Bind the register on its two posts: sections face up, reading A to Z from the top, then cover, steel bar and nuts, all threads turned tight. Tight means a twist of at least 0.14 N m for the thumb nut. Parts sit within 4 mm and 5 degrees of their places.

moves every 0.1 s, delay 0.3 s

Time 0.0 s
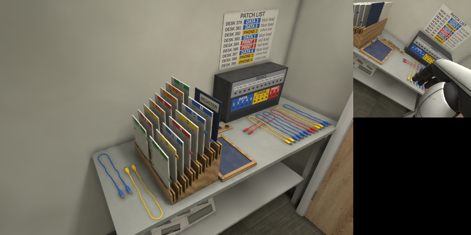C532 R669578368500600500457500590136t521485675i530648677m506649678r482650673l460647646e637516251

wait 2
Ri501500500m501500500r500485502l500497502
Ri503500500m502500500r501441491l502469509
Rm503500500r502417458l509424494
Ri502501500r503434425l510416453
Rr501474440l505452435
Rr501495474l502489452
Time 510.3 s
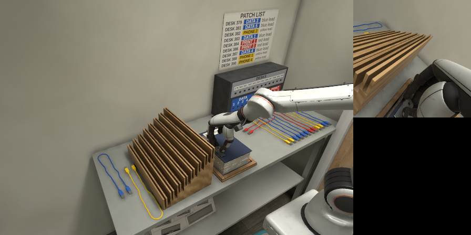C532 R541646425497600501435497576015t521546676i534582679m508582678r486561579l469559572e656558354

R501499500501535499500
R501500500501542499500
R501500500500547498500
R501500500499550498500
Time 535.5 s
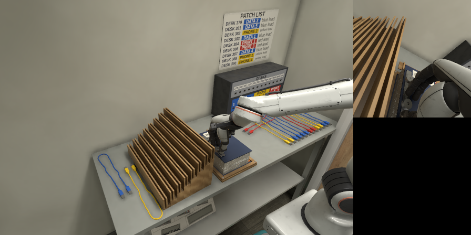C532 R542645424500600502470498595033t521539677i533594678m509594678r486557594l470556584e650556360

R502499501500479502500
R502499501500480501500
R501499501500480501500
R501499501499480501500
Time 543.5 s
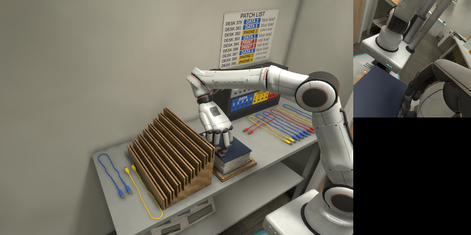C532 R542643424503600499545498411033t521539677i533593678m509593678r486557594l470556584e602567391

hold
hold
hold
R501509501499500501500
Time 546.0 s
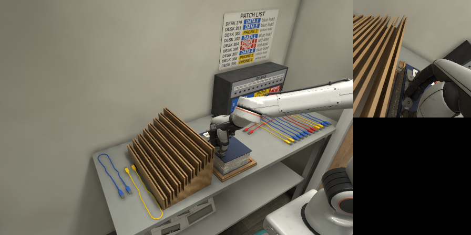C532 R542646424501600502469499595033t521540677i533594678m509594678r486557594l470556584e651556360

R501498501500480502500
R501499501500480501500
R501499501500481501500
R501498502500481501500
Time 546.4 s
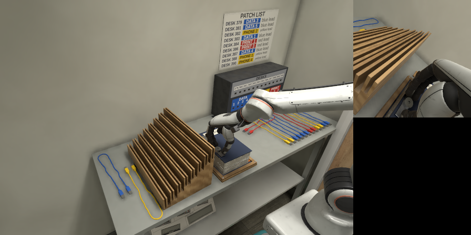C532 R542646424500600502433499575033t521540677i533594678m509594678r486557594l470556584e657558354

R501498502500481501500
R501499501499481501500
R501500500499480501500
R501499501499480501500
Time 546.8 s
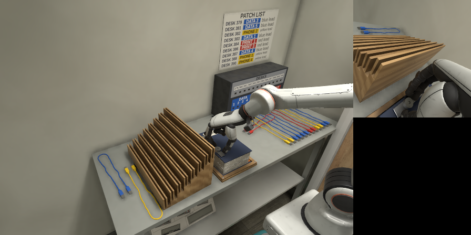C532 R542646424499600502414498551033t521540677i533594678m509594678r486557594l470556584e655558351

R501499501499480501500
R501499501499478500500
R500499501500473500500
R500500501499470500500
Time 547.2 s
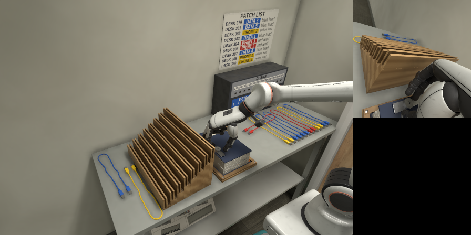C532 R542645424498600501403498523033t521540677i533594678m509594678r486557594l470556584e650557352

R501500501499469500500
R501500502499463500500
R501500501498458500500
R500501501498454499500
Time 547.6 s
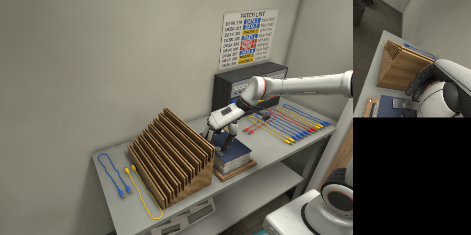C532 R542645425497600501402498479033t521540677i533594678m509594678r486557594l470556584e639555362

R499501500499450498500
R499502499499459498500t500506500i500495500m499494500
R499501499498479498500i500489500
R501500500t500505500i500495500m500494500
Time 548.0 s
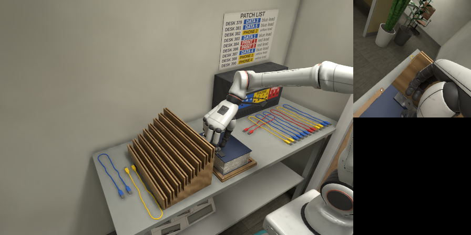C532 R542645425497600500429497430033t521540677i533594678m509594678r486557594l470556584e628556375

R502499500499500499500t500500499i500495500m500494500
Rt500503499i500499499m500499499r500500499
Rt501507498i500497499m500499498r500501497l501500497
Rt501508498r500500496l501501496
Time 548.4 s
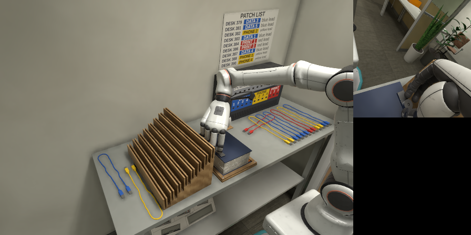C532 R542646425498600498460497408021t521544677i533586678m509588678r486557594l470556584e619559384

Rr500500496
R501500499500510500500t500507499m500499500r500500496l501501496
R501500498500530500500t500503499r500500496
R501499498500544500500r500501496l500501497
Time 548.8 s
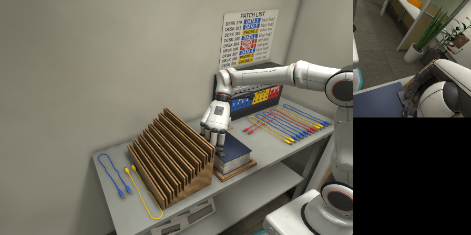C532 R542646425499600498460497408017t522547676i534583677m509585677r486557591l470556582e619559384

R501499498501547501500t502503499
R502499499501546501500r500502499
R502499498501542501500t504505499m500501500
R501500499502537501500m500499500
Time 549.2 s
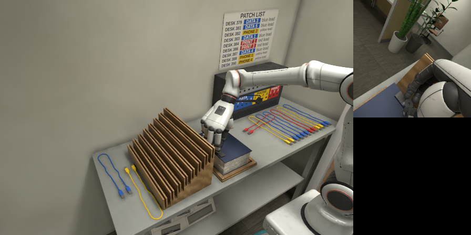C532 R542646425499600498428498430016t520547676i534584677m509585677r486558586l470557577e626556377

R501500499502534501500r499500500
R501499499502530501500
R501499500502524501500l500500501
R501500500501521501500m500498499
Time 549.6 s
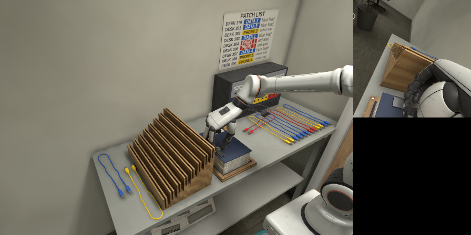C532 R542646425499600499401499485016t521548676i534583677m509586677r486559585l470558577e640555361

R501500500501521500500t501503500i499498499
R501500500501521500500
R501501500501520500500
R501501500501519500500m500497499
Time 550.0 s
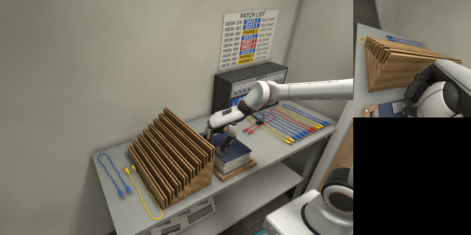C532 R542646424498600500403498525016t522548675i534584678m509586677r485559585l469558577e649557353

R501500500501519500500
R500500500501519499500
R500501500500519499500m500499500
R501501501500521500500t501503499
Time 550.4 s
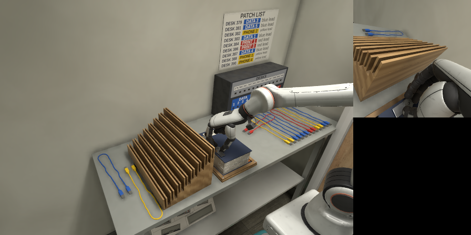C532 R542646425498600501417497556015t521548676i533584677m509585677r485559585l469558577e656558351

R501501501500523500500
R501501501501525499500t502504499m500498499
R501501501501527498500
R501501500500530499500
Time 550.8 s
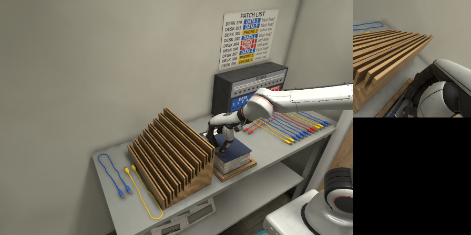C532 R542646424498600501434497575015t521548676i533583677m509585677r485559585l469558577e657558354

R500501500500538499500m500500501
R500501501500545499500
R500502501500549499500t500503499i500499500
R500502500499551498500
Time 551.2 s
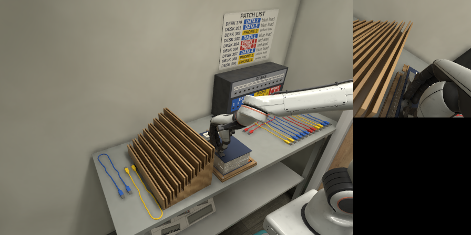C532 R542645425498600503470497595014t521548676i533583677m509583676r485559585l469558577e652557359

R500502500499551498500
R500503501499553498500t503504499i500499500m500499499
R501503500498554499500t502504499r500500499l501500499
R501503500498552499500t502505499i500498500r500501498l501500498
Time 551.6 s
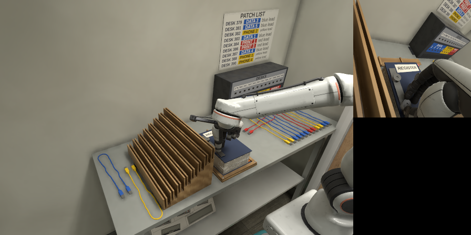C532 R542645425500600503549497587012t520550675i533582677m509583677r485559585l469558577e624556368

R501503500498533499500t503504500m500499500r500501497l501501497
R500504500t503504500i500498500m500498500r500501497
Rt503504499i500498499m500498499r500501497l500501498
R502504500499500499500t503503500m500498500l500501498
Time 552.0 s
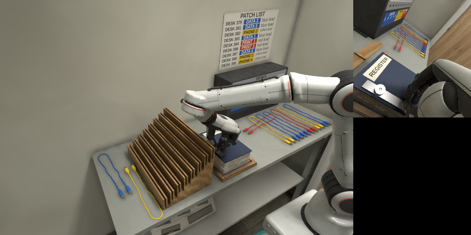C532 R542645425501600502593498536007t519553674i533581677m509582676r486559584l469558576e608560374

Ri500499500r500501498
Rt503499501i500503501m500502500r500500501l501499501
Rt503491502i500509502m500508501r500498506l502496504
Rt502485502i500514501m500512501r500497511l501497510
Rt503483502m500510501r500498509
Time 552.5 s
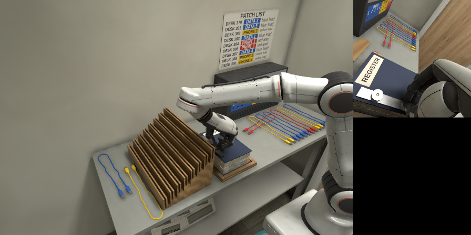C532 R542645425502600501596498526003t519556674i533578676m509581677r486560580l469560573e605562376

Rt503482503r500499506l500500505
Rt504481504r500500503l500500502
Rl500499502
R501498499t500501500
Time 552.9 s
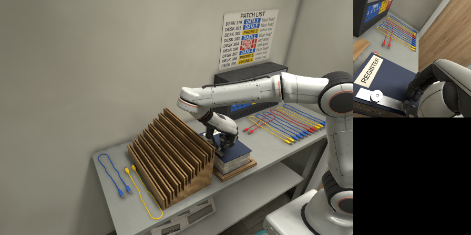C532 R542645425502600501596497526019t519552673i533592678m509592678r486557590l470556582e605562376

R501493499t499505499
R501489500500498501500
R502488500499482501500
R502489500498463502500
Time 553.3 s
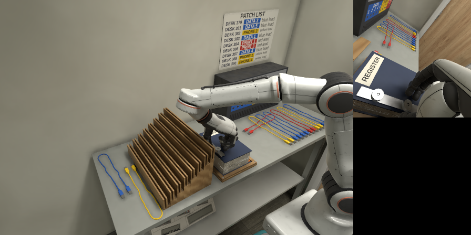C532 R542646425503600501596497526038t522534677i533593678m509594678r486557593l469555585e605562376

R502492500499454502500
R502496500500455501500
R501499499500470501500
hold
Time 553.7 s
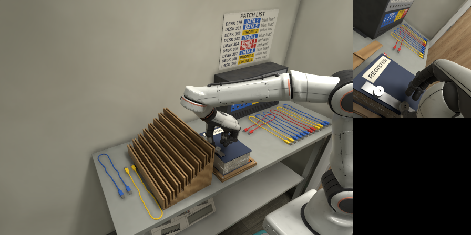C532 R542641425501600500585499552034t522538676i533593678m509594678r486557593l469555585e612559372

R500500499t500501500
R500500500501500500500
R501500500
hold
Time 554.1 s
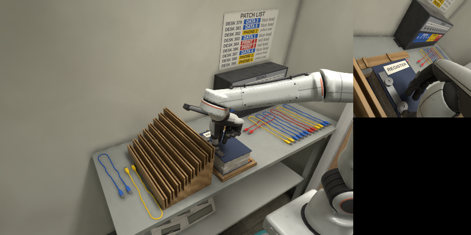C532 R542641425500600499555500584034t522539676i533593678m509594678r486557593l469555585e626556368

R502499500
R506499503
R511500505
R514500506
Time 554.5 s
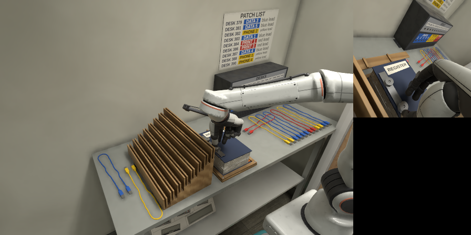C532 R542641425500600500555500584033t522539676i533593678m509594678r486557593l469555585e625556368

R514499506
R509499504
hold
hold
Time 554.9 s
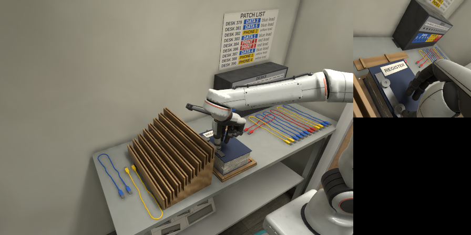C532 R545641427500600500555500584033t522539676i533593678m509594678r486557593l469555585e628555367

hold
Rt499495501i500507502m499496498
Rt499480503i497523504m498479482
Rt500466503i496541502m499467455
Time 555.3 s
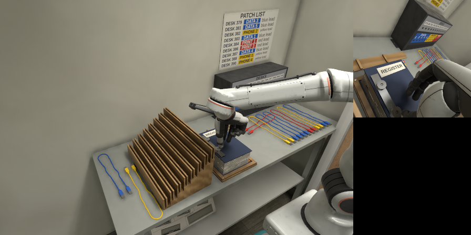C532 R547641428500600500555500584033t522539676i533593678m509594678r486557593l469555585e630555367

Rt501455498i492538498m501476440
Rt501467496i492529494m501495456
Rt500481496i493514496m501501478
Rm500500492
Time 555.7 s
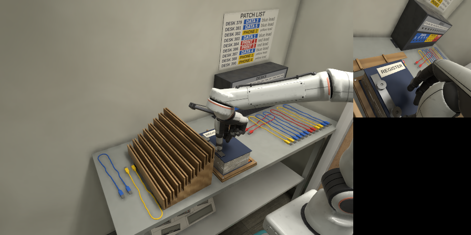C532 R547641428500600500555500584055t521518680i531620682m507569654r486557593l469555585e630555367

hold
hold
hold
hold
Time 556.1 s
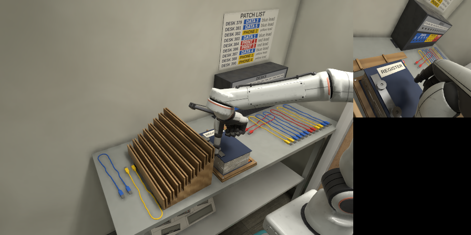C532 R547641428500600500555500584099t521485675i522647677m509562607r486557593l469555585e630555367

R496500498t500510502i500494501
R490500495t500516502i500489501
R488501493t500515501i500490500
R489501494t500510500i500493499
R494500497t500510499i500492499
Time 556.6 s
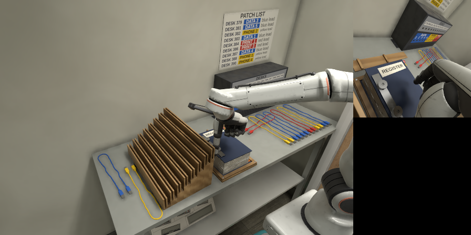C532 R546641427500600500555500584089t522491677i521639679m508561606r486557593l469555585e629555367

Rt500511500i500489500
Rt500511500i500489500
Rt500511500i500488500
Rt500509500i500489500
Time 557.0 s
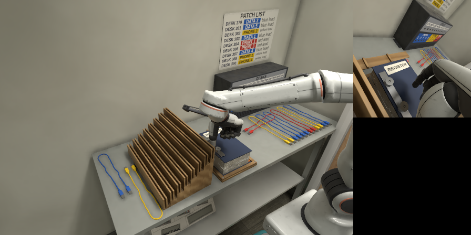C532 R542641425501600500555499584066t522507677i522627678m508561606r486557593l469555585e625556368

Rt500509500i500488500
Rt500509500i500488500
Rt500509500i500488500
Rt500510500i500488500
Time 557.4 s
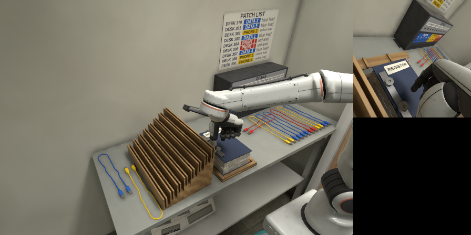C532 R542641425500600500555500584045t522520677i522612678m508561606r486557593l469555585e625556368

Rt500510500i500494500
Rt499500500
Rt500503499i500494499m500501499r500500499l501501499
Rt500501500i499497500m500501500r500500501l501500500
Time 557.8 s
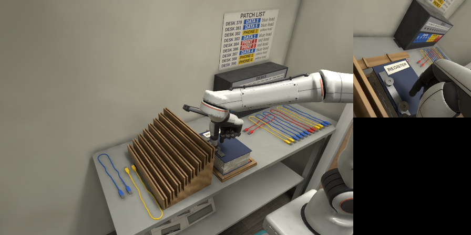C532 R542641425500600500555500584026t522532677i522597678m508561606r486557593l469555585e625556368

Rt500505500r500500501
Rt500504500
Ri500495499m500500499r500500499l500500499
Ri500499499m500500501r499500500l500501500
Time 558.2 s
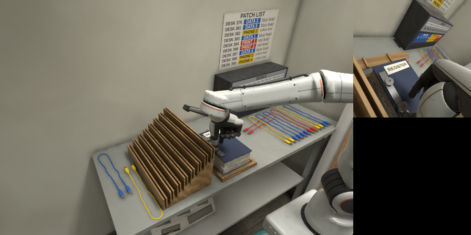C532 R542641425500600500555500584021t521536677i522594678m509562605r486557594l470555585e625556368

Rm500500501
Ri500502500m499500501
Rl501500500
hold
Ri500501500
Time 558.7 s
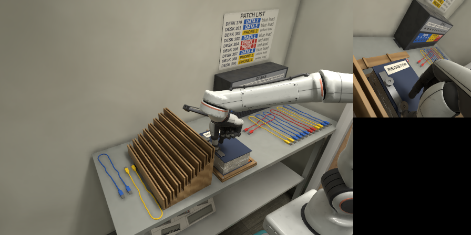C532 R542641425500600500555500584017t522539676i522593678m509562606r485557594l470556585e625556368

R501502500
R501507500
R501512500i501500500m499500500
R501513500
R501510500
Rm499500500
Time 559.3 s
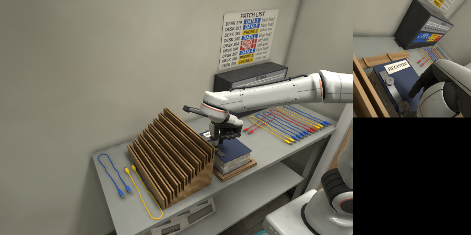C532 R542644425501600500555500584017t522539676i523593678m508562606r485557594l470556585e625556368

Ri501501500
hold
hold
hold
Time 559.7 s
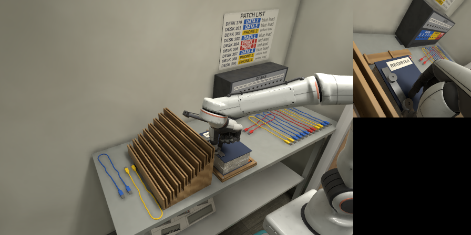C532 R542647425500600500555500584017t522539676i524593678m507562606r485557594l470556585e624556368

R500500501t500502500i499501500
Rt500504500i499499500
hold
R501499501t500504500
Rt500503500i500498500m499500500
Rt499499500
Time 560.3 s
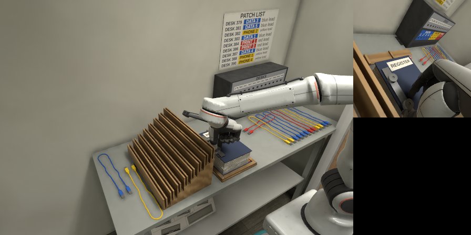C532 R542647425500600500555500584015t522541676i525593678m507562606r485557594l470556585e624556368

hold
Rt500499500i500498500m499500500
Ri501498500
Rm499500500
Ri501498500m499500500
Rm499500500
Rm499500500
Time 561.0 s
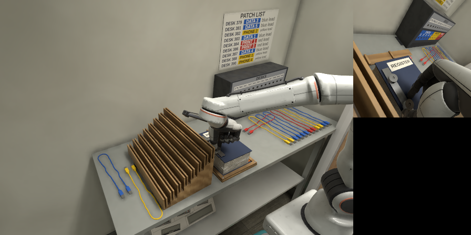C532 R542647425500600500555500584013t521542677i526591678m505562605r485557594l470556585e624556368

Ri500498500m499500500
Rm499500500
Ri501498500m499500500
Ri501497500m498501501
Ri501497500
Ri501497500
Ri501496500m499500500r501500500
Ri499496500m501500500
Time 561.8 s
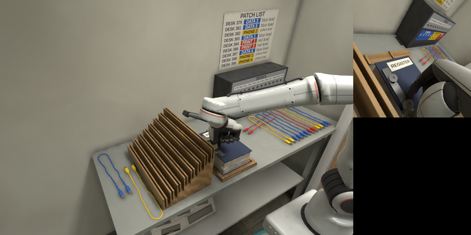C532 R542647425500600500555500584011t521542677i528587678m503561605r485557594l470556585e624556368

Ri497495500m502500500
Rt500501500i496499499m503500500
Rt501512497i498489496m502500498r500500498l500500498
Rt502522494i501480492m502500496r500500496l500500496
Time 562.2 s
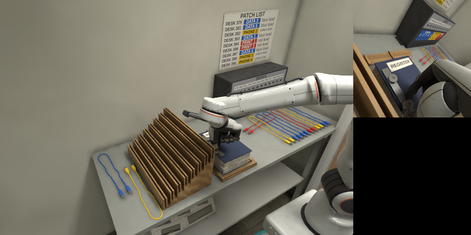C532 R542647425500600500555500584010t521542677i529585679m503562605r486557594l470556585e624556368

Rt502526492i502475490m502500495r500500496l501500496
Rt502523493i501477491m502500495r499500496l501501496
Rt502525492i499476490m501500496r499500496l501501496
Rt502527491i499473489m501500496r500500496
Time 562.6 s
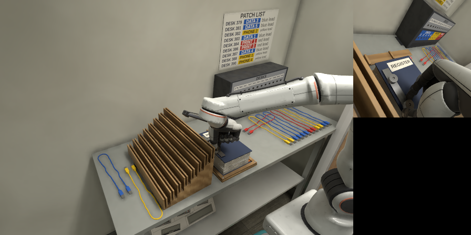C532 R542647425500600500555500584007t521544676i528583678m506562602r486557591l470556582e624556368

Rm501500496r500501496l500501497
Ri498474489m501500496r500501496l500501497
R500500500500501501500m500500496r500501496l500501497
R501500500499510501500m501501496r500501497l500501497
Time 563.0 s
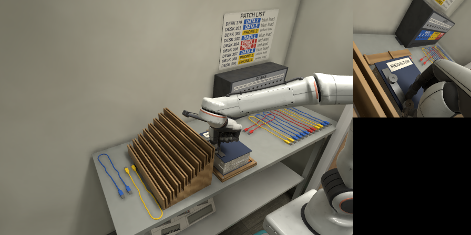C532 R542647425501600500555499583006t522545676i530583678m508562596r486557586l470557577e623556368

R503499499499519500500
R502499498500515500500t506527491m500502498r499502498l500501498
hold
hold
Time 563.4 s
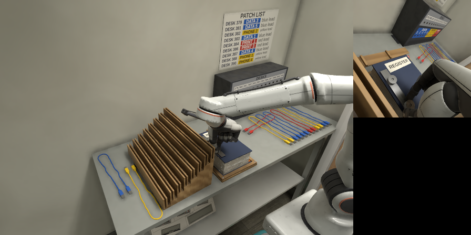C532 R541647426500600500563500577007t518545676i525583678m509562591r486558581l469559573e621556369

R503499499499512500500
R503499499499521500500
R501499499500516500500
hold
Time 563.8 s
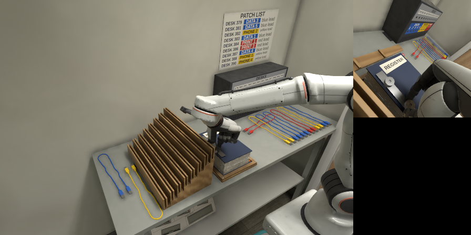C532 R541647425500600501571500570007t517545676i525583678m509564589r486560580l469559572e618557370

R502499499499501500500
hold
Rt510527491r500501499
R502499498500502500500
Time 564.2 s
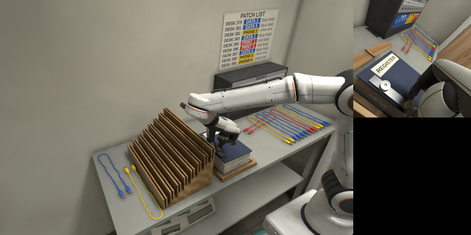C532 R542647425500600501583500556007t516545676i525583678m509564589r486560580l469559572e613559372

R502499498500512500500
R501499499500520500500
R501499499499515500500
R501499499
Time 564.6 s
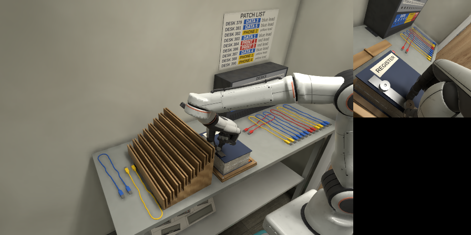C532 R542647425500600500585499553007t517545676i525583678m509564589r486561579l469559572e612559372

hold
R501499499500501501500t512527491
hold
hold
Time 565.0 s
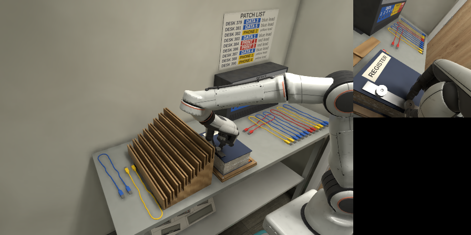C532 R542647425501600500592499538007t515545676i525583678m509564589r486561579l469559572e608560375

R501499499500511500500
R501499499500521500500
R501499499499516500500
Rt514527491
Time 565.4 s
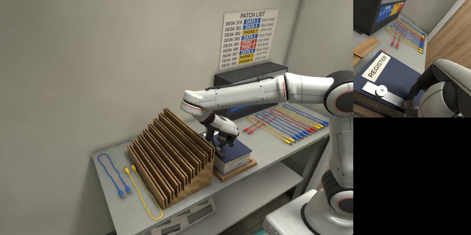C532 R542647425500600500593500536007t515545676i526583678m509564589r486561579l469559572e608560375

hold
hold
R501499499500512501500
R501499499500521501500
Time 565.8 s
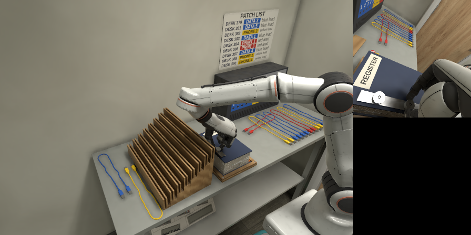C532 R542647425501600500598499518007t515545676i526583678m509564589r486561579l469559572e604562377

R500499499499516500500
Rt516528491
hold
hold
